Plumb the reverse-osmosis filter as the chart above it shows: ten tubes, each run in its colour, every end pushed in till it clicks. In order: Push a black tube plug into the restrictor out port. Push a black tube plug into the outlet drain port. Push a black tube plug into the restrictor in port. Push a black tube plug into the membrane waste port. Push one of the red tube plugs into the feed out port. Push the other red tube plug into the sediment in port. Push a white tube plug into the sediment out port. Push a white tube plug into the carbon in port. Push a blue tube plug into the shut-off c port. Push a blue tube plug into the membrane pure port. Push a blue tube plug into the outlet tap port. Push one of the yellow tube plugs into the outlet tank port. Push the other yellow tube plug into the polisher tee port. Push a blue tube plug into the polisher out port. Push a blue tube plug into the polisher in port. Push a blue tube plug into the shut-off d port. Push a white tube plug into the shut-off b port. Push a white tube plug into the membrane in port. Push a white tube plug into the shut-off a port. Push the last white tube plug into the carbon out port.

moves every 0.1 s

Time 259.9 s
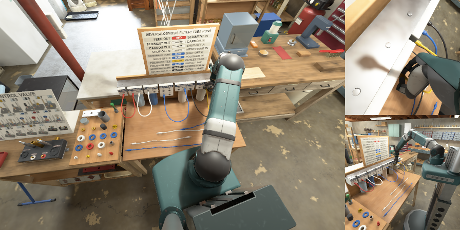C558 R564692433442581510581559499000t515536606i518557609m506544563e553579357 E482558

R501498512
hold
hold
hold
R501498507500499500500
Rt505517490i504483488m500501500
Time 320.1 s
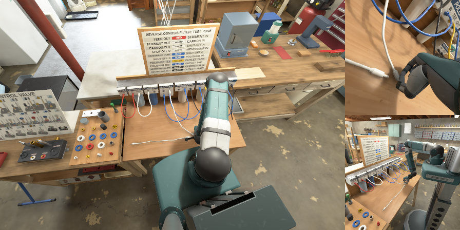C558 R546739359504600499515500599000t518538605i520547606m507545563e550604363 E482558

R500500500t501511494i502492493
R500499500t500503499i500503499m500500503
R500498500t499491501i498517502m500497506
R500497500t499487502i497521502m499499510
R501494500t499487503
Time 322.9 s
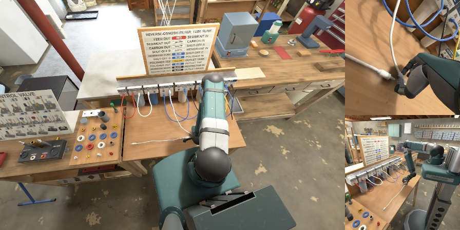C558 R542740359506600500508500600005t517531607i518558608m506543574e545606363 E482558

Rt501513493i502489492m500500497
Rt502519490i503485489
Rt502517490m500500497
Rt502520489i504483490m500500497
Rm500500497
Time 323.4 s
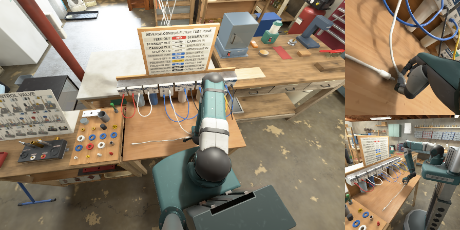C558 R542740359506600500508500600003t519533607i519557607m506543570e545605363 E482558

Rt501519488m500500497
hold
R500497500t501520487m500500497
R500488500
R500478500499498499500i504483489m500500497
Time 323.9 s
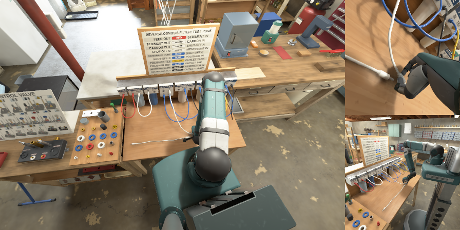C558 R542738359506600500508500600003t519533608i519556608m506544566e545603363 E482558

R498473500497493496500
R495470500495487493500
R492466500494482491500m500501499
R490461500493479490500
R488456501492475489500
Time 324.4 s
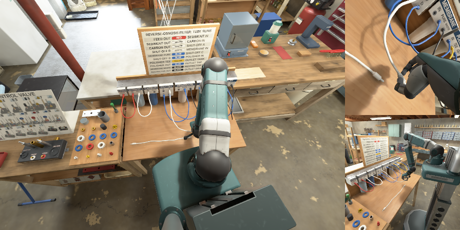C558 R539721359519598494485508598003t519533608i519556608m506544563e540582359 E482558

R485453503492473488500
R483453508492471488500
R481456515492470488500
R480461525492469489500
R479468533493469489500
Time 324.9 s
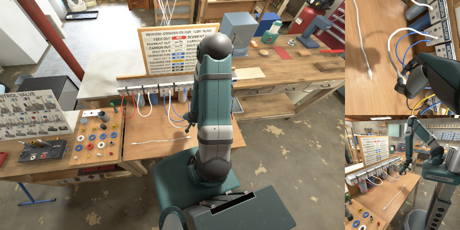C558 R532699365542591498442529576003t519533608i519556608m506544563e530553343 E482558

R478475541493469489500
R477481545493470490500
R477484548493470490500
R478487549493469490500
R480490550493470491500
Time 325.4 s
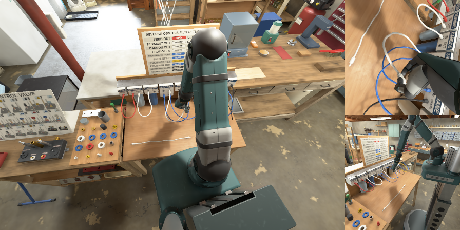C558 R522688388555582514419549532003t519533608i519556608m506544563e523550339 E482558

R482495550494472492500
R485501547495474493500
R489506542495477494500t501520486i504484490
R493508536496482495500
R495509530497487497500
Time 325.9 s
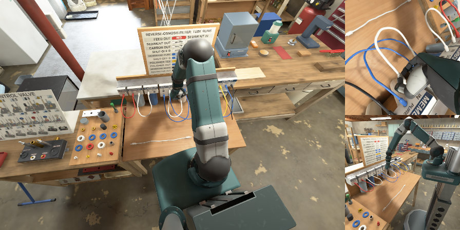C558 R515689412555578531421560490003t519533608i518556608m506544563e519561348 E482558

R497509524499492498500
R498507518
R499504511500500500500
hold
R500500501
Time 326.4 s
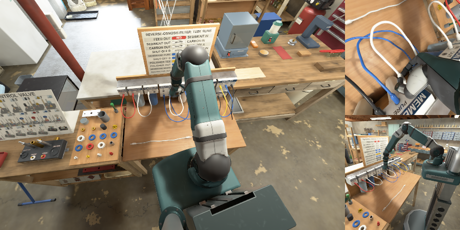C558 R514692420554577533423561484003t519533608i518557608m506544563e518568352 E482558

hold
hold
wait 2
R499500506495500499500
R498499511491500498500
R498500512493500499500
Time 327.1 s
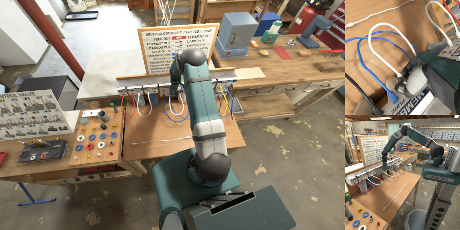C558 R514691423555579527424561479002t519533607i518557608m506544563e518571354 E482558

R498500509
R499500507
R499499507500500500500
R499500506
hold
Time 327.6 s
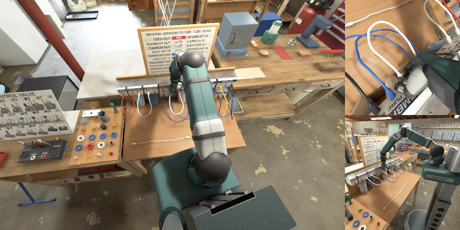C558 R513692426556579526424561479002t520533607i518557608m506544563e518575356 E482558

Rt499519485
hold
hold
hold
R499499502501499500500
R499499502505496500500
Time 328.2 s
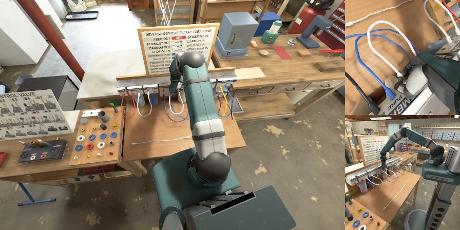C558 R513692426556579527424561479002t520534607i518557608m506544563e518575356 E482558

R499499503509493501500
R499499502511491501500
R499499502511491500500
R498499501507494500500
hold
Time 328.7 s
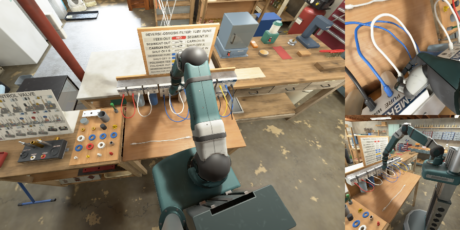C558 R513692427550574545426564479002t520534607i518557609m506544563e518570353 E482558

R498499502501499500500
Rt498519486i504482488
hold
hold
R499499503
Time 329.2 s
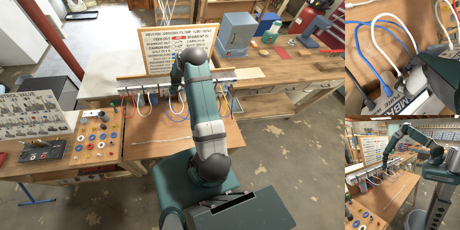C558 R513692427550574546426564479002t520534607i518557609m506544563e518569353 E482558

R499498505
R499498507
R499498509
R499498510
R499498511
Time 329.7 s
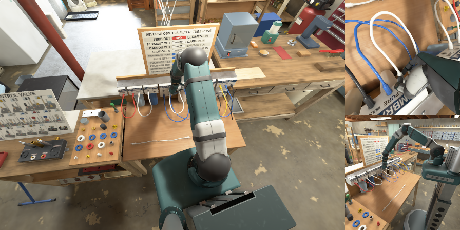C558 R513691428550574545426564478002t520534607i519557609m506544563e518570354 E482558

R499498512
R499498512501501500500
R499499509t497518487
Rt500518489i504482487
hold
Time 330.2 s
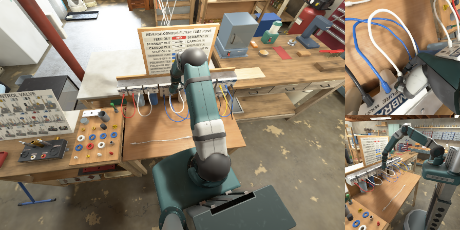C558 R513691430551574545426564479002t521534607i519557609m506544563e518571355 E482558

hold
R500499506t499514493i503486491
R500499503t499505498i501495498
R500500502t499499500i500501500
R500500500t500496500i500503500
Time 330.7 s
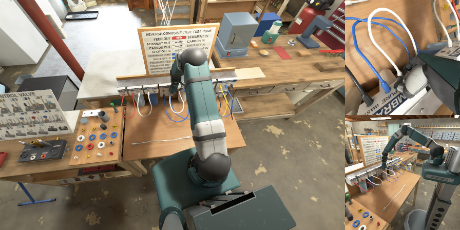C558 R513691430550573545426564479002t522534606i518558609m506544563e518571354 E482558

R500499498500500500500t500494501i500505500
R499498495500499500500t497487501i498515499m500499505
R495492490t496491501i498512499m500500506
R492486483500498500500m500500506
R495483471500500501500t498500499i500501500m500500506
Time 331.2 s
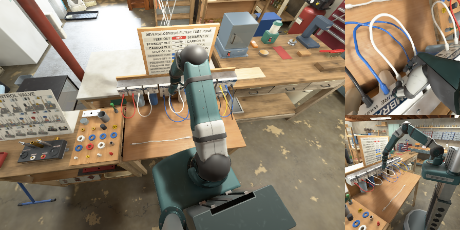C558 R511688426550573547426564478020t518522608i517571608m506544569e517566351 E482558

R500483460501503502500m500499505
R504484450504511504500
R509488443506518507500m500500502
R512493438507522509500
R513499436507524510500
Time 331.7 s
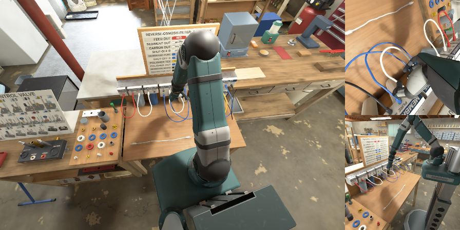C558 R514681400552574542418558500020t517523606i517571608m506543574e519549337 E482558

R513505436505524511500
R514511438502524510500
R515516440498524509500
R515521443494525509500
R516533451492527508500
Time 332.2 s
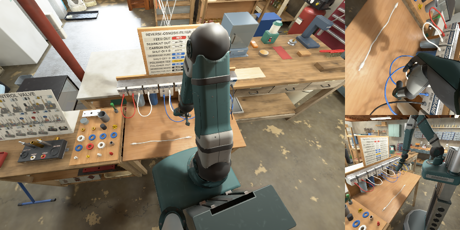C558 R521688367552583520418543538020t517523606i517571608m506543574e522544333 E482558

R516544461494527508500
R514552476502526509500
R512553488511525510500
R510549495516522510500
R509542498517518509500
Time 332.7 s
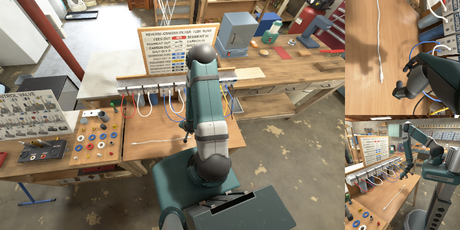C558 R528713355541591504437525574020t517523606i517571608m506543574e525571355 E482558

R507536499515514508500
R506530499513511507500
R504523500511507504500
R503515500509503502500
R501509500
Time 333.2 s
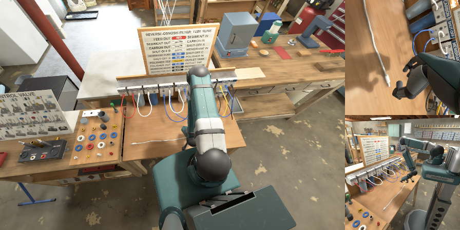C558 R530726355534593517450502587020t517523606i517571608m506543574e528597364 E482558

R501504500502500500500
R500501500501500500500
hold
R500500500
hold
hold
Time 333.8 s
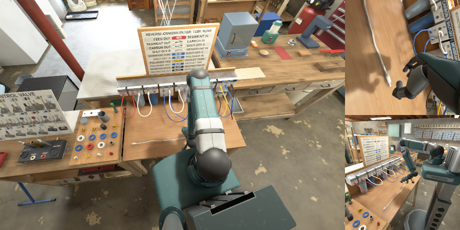C558 R530728355533592519450500587020t517523606i517571608m506543574e528600364 E482558

R500510500t500505500i500495500
R500520500501499499500
R500528500i501495500
R500529500500499499500i501495500
R500524500500499499500t500501500i501495500
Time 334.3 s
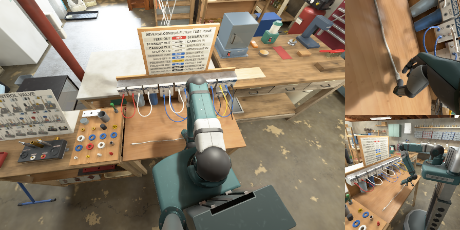C558 R530739355534592520449500586011t517528607i518564608m506543574e528611364 E482558

R500517500t499497500i500495500
R500510500i500495500
Rt500497500i501495500
Ri500496501
Ri500496501
Ri500496501
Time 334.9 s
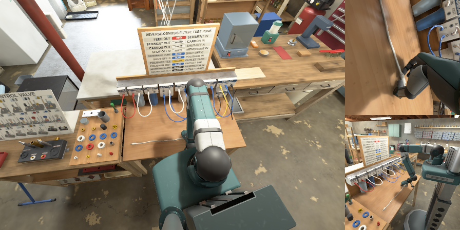C558 R530742355534592521449499586011t517525606i518558607m506543574e528615364 E482558

hold
Ri500496501
Ri500496501
hold
Rt500501500i500501501
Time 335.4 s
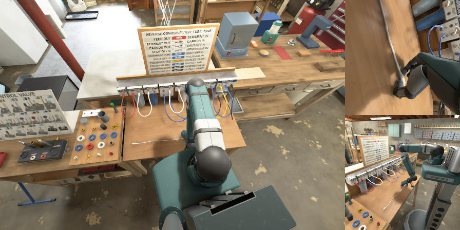C558 R530742356534592521449499586009t517525606i519555607m506543574e528615364 E482558

Rt501508497i501495497m500500498
Rt501515495i502489493m500500497
Rt502518492i504484490m500500497
Rt502514494i503485492m500500497
Rt502516492i502483491m500500497
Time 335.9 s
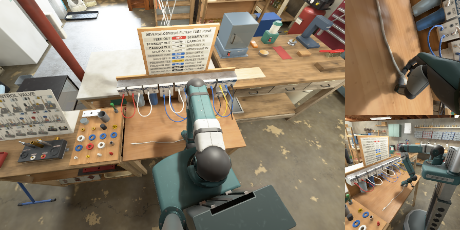C558 R530742355534592521449500586003t517532606i519555606m506544571e528615365 E482558

Rt502515492m500500497
Rm500500497
hold
Rm500500497
hold
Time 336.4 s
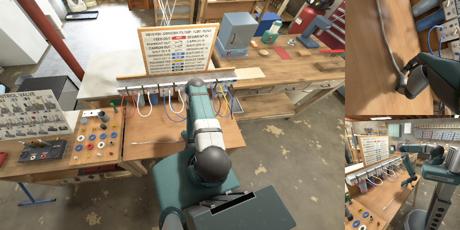C558 R530741355534592521449499586002t517533606i519555607m506544566e528615365 E482558

R501499500m500500497
R500489501498500499500
R498475501495499499500t502513491i504482488m500501498
R492461500491497499500t502509494i503485491m500501498
R484452499487494499500t501504496i502489494
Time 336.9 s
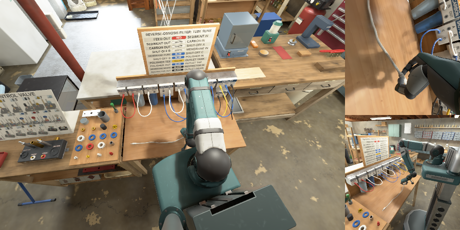C558 R528730355534593514446508584002t518533607i519555608m506545563e526602364 E482558

R476444499484491498500t501505496i503488494m500501499
R471440499483489497500t500507495i503486492
R468438499484488497500t500510493i503484490
R466440504487489498500t501512492i504483488
R464444514495490499500t501513491i504481487
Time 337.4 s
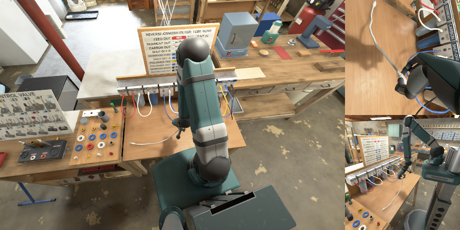C558 R513700355538593498432529568003t517533607i519555608m506545562e516557345 E482558

R463453526501487499500t502514490i504481486
R464467540502479495500
R465479550502473491500t502513491i504482487
R467488557502470489500t501513491i504482488
R470494559501470488500t501514491i504481487
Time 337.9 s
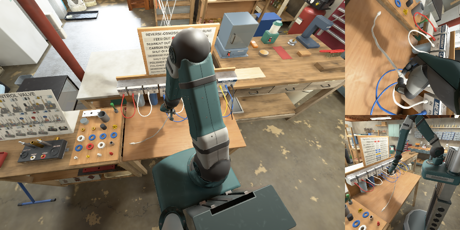C558 R497687379546587519414537536003t518533607i519555608m506545562e511546332 E482558

R472498559499471488500
R476501557496473488500
R481505552493476488500
R486509546491480490500
R491510539491483492500
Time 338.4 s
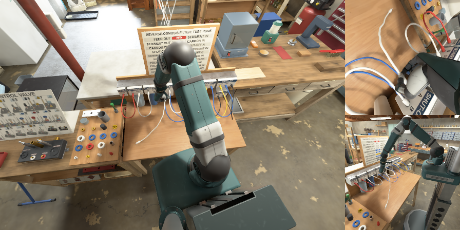C558 R487689407552580531417556493003t518533607i519555608m506545562e505560343 E482558

R495510532493488494500
R497509525497494497500
R498507519
R499504511t501513491i504482487
R499502505t500509494i503485490
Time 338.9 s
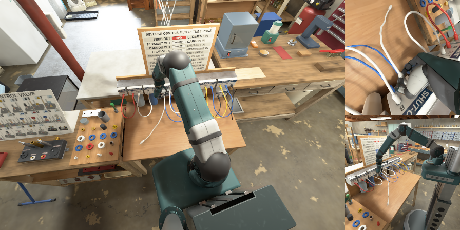C558 R486692417552579531421559484003t518533607i519555608m506545562e504571350 E482558

Rt500504496i502489493m500500499
R500500500500500500500t500503497i502489494
Rm500500501
Rm500500501
hold
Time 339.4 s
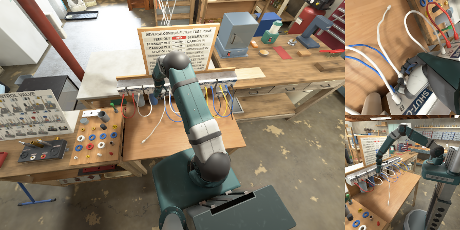C558 R486692417552579531421559484003t517532607i522555608m506545562e504572350 E482558

hold
hold
R499499502502500501500
R499499505505499502500
R499499507507499502500
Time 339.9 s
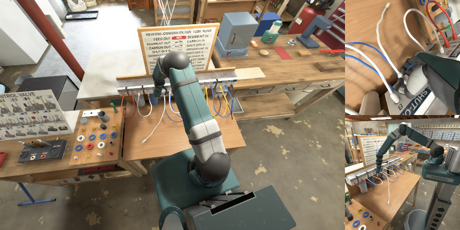C558 R485692419551579535420558486003t517533607i522555609m506545562e504571350 E482558

R499500507506499502500
R498500507504500502500
R498500508
R499500508t502503497i499489493
R499500507500500500500
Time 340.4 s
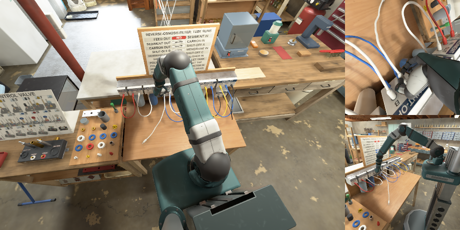C558 R485692422549578539419557489003t517532607i520555608m506545562e504572350 E482558

R499500505
Rt502505496i503487492
Rt501508495i503486491
Rt501509494i504484490
Rt501512492i504482487
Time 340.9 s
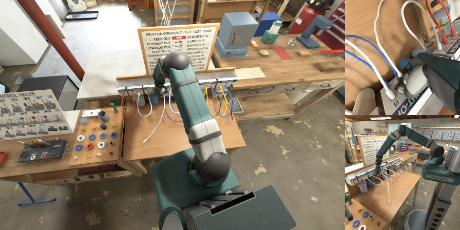C558 R484692423549578539419557489003t519533607i519555608m506545562e504572351 E482558

R500498503502499501500t501514491i504481485
R500498503504497501500
R500498504506496501500i504481486
R500498504506496501500
hold
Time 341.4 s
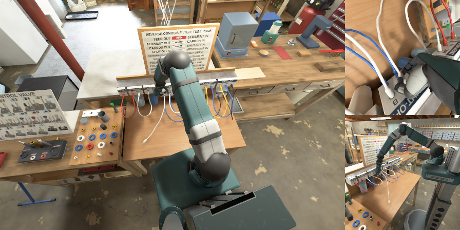C558 R485692424546575547419557488003t519533607i519555608m506545562e504571350 E482558

hold
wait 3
R500498503
R500498505
R500498507
R499497509
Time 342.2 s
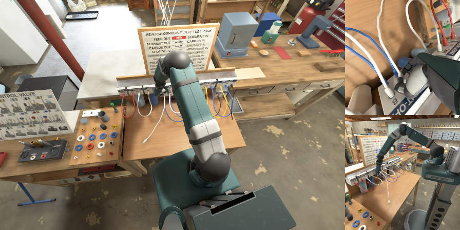C558 R485692424546575547419557488003t519533607i519555608m506545562e504571350 E482558

R499497511
R499497512501501501500
R499497513t500514491i504481487
R498496513
hold
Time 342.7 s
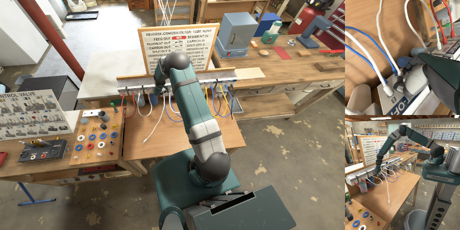C558 R484692426547575547419557488002t522534605i519556608m506545562e504572352 E482558

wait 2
R499496511
R500497511
R500498511
R500499511
R498499511
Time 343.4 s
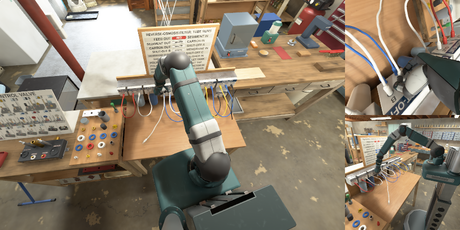C558 R484692427547575547419557488002t523534605i519556608m506545562e504573352 E482558

R497499510
R496498510
R496497510
R497496510
R498495511
R499496511
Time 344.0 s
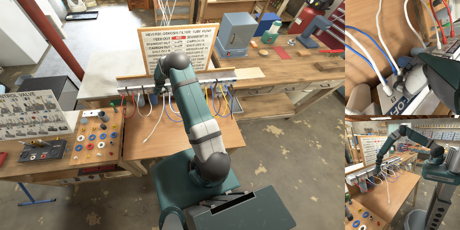C558 R484692427546575547419557488002t523534605i519556608m506545562e504572352 E482558

R499497511
hold
R498498510
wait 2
R499499504t498507496i502490494
R500500499t500500499i500499500
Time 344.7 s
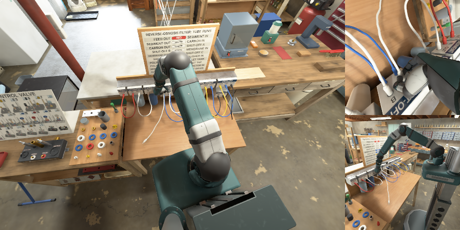C558 R484692426546575547419557489002t523534605i519556609m506545562e504572351 E482558

R501500496499501500500t500498500i500502500
R501500495497502500500t500496500i499503500
R501500494497503500500t499493500i499509499m500499503
R501499493497503500500t497492501i499509498m500499506
R501498493497503500500t496496501i499506499
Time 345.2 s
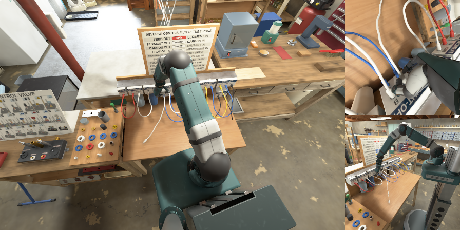C558 R485692423548577542418557490015t521526606i518566608m506544566e504571350 E482558

R501499494496503500500t497502501i500501500m500500506
R501499494496503500500t498504500m500500506
R500499494497503500500t499503500
R500499496m500499503
hold
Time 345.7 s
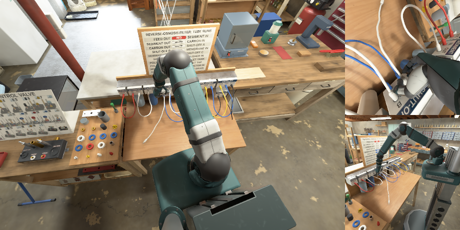C558 R485692420550578537418557491011t518529606i518565608m506543574e504570349 E482558

Rm500500501
hold
Rt500504500i501495500
R501500500
R501501501t500504500i500495500
Ri500495500
Rt500502500i500495500
